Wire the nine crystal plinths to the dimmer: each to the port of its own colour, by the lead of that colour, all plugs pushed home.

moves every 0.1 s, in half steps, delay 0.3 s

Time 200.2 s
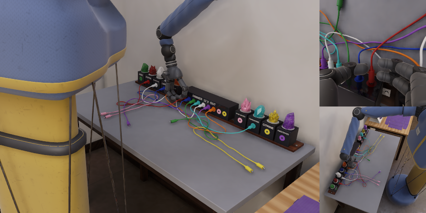C524 R528666657525593472438537569017t500480658i515519660m485519660e554518613

Ri500495500m500495500
Rt500503500i500495500m500495500
Rt500499500i500495500m500500499
Rt500500499i500501500m500499499
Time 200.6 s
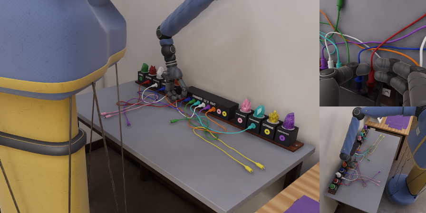C524 R528666657525593472438537569007t500484659i515514660m485514660e554518613

Rt500503498i500499499m500497498
Rt500506497i500498498m500494498
Rt500507496i500496497m500493496
Rt500505497m500492496
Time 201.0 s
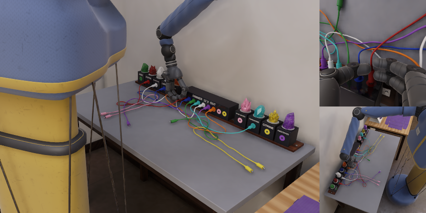C524 R528666657525593472438537569003t500485659i515509660m485512660e554518613

Rt500504499i500497499
Rt500502500m500495498
Rt500502500i500497500m500495498
Rt500502500m500494498
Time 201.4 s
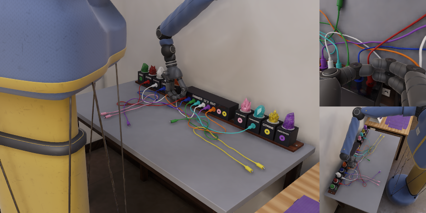C524 R527666657525593472438537569000t500491655i515507657m485509659e554518613

Ri500497499
Rt500503499i500497499m500494498
hold
R500496496i500496499
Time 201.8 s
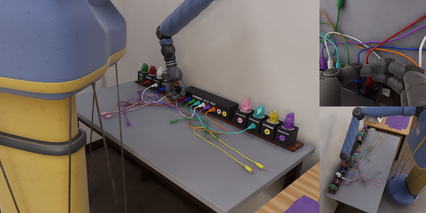C524 R527666657525593472438537569000t500493655i515506658m485508659e554518613

R490490485m500494497
R482488480t500503499
hold
Rt500503499m500496498
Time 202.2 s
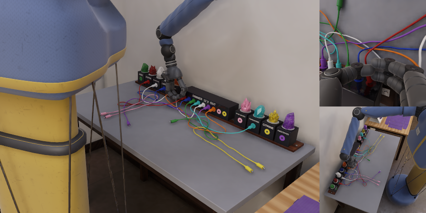C524 R527666657525593472438537569000t500493656i515505658m485507660e554517612

R497498499500500500500t500499501i500500501m500499500
Rm500500501
Rt500499501
hold
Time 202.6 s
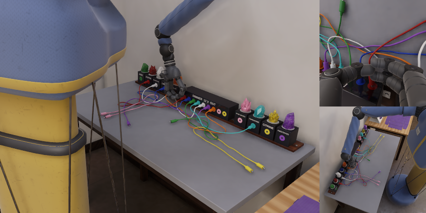C524 R525665655525593473438537569000t500493656i515505659m485505659e555517612

hold
Rm500500499
hold
hold
hold
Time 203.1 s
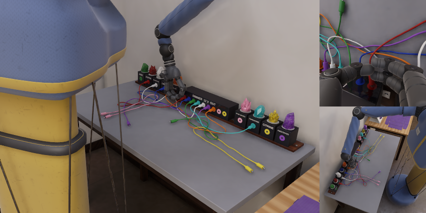C524 R525665655525593473438537569000t500492657i515505660m485506660e555517612

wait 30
R497494499
R500490500t500498501i500502500m500501500
R506488506t500493501i500508500m500507500
R510488515t500489501i500512500m500512500
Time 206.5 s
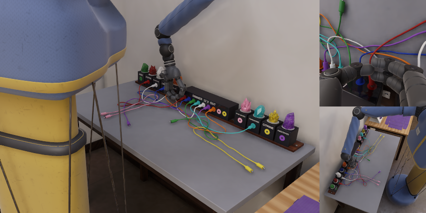C524 R525664655525593473438537569000t500492657i515505660m485506660e555517612

R512492518t500490500i500512500m500512500
R512494518t500494500
R507496510
Ri500501500
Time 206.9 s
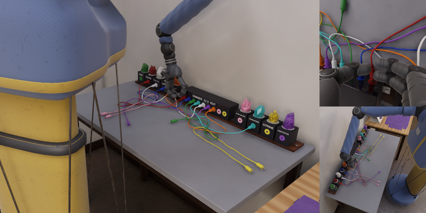C524 R527663657525593473438537569008t500483658i515514660m485514659e555516612

hold
hold
R499506494504492495500
R501514490507484492500
R501514490509482491500
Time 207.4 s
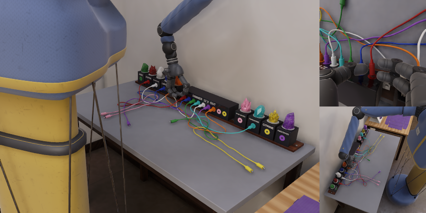C524 R529663659525593473438537569018t500479658i515519660m485520660e554516613

R502510495510482493500
R502508495506488494500
R503506496
hold
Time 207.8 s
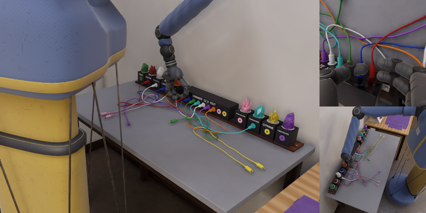C524 R530665658531593479434537565018t500479658i515519660m485520660e554516612

R499500498
Rt500504501i500496500m500496500
Ri500495500
Rt500504500i500495500m500496500
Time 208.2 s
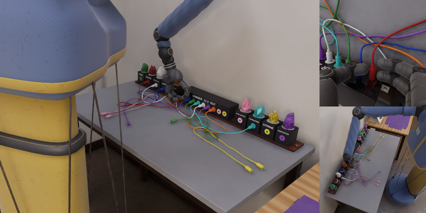C524 R530667658535592483431537562017t500480658i515519660m485520660e554516612

Rt500503500i500495500m500496500
Rt500498500i500495500m500500501
Ri500495500m500501500
Rt500499500i500500499m500499500
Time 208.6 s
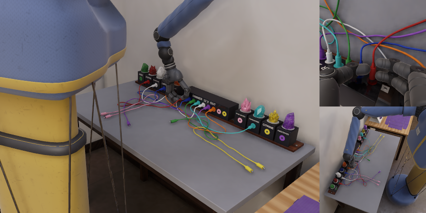C524 R531667658535592483431537562009t500484658i515515660m485516660e554516612

Rt500506498i500497498m500495498
Rt500511495i500493496m500490496
Rt500514492i500489494m500488493
Rt500513492
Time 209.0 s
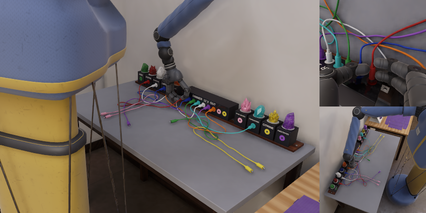C524 R531667658535592483431537562008t500483658i515511660m485516660e554517612

Rt500513493i500489494m500488494
hold
hold
Rm500487494
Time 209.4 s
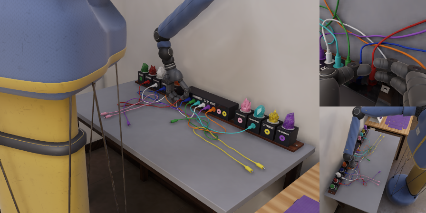C524 R531667658534592483431537562004t500486657i515510659m485514659e555517612

hold
R497498499
hold
hold
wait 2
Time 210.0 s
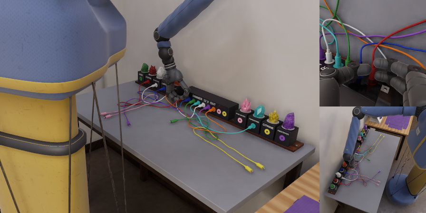C524 R531667658534592483431537562004t500486657i515511659m485514660e555517612

hold
R500498500
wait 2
R498496501496504505500t500516490i500486492m500485492
R498496501490508507500t500520487i500483490m500482490
R498494501489510508500t500521486i500482489m500481489
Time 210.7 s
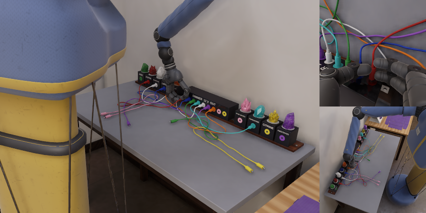C524 R531668658534592483431537562004t500486657i515511659m485514660e555517612

R496494502490510510500
hold
R497496499496502502500m500481489
hold
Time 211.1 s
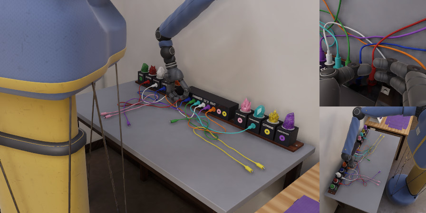C524 R530667658529593477432537563003t500487658i515510659m485514660e554518612

R497498499500500500500
Re496500502
R500498500
R505498504
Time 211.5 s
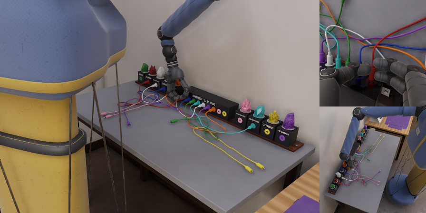C524 R530667658526593473433537564003t500487658i515510659m485514660e554518612

R509498509
R510496510
hold
R509498509
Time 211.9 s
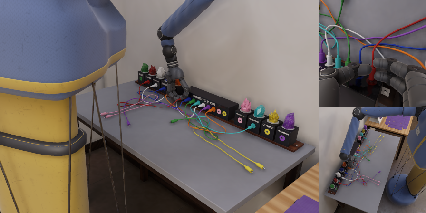C524 R530667658526593473433537564003t500487658i515510659m485514660e554518613

hold
R509496509
hold
hold
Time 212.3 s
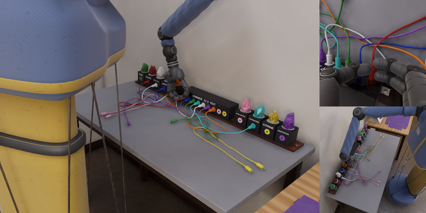C524 R530667658526593473433537564003t500487658i515510659m485513660e553518613

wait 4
R510496510
hold
R507494508
R507494508
R507494510
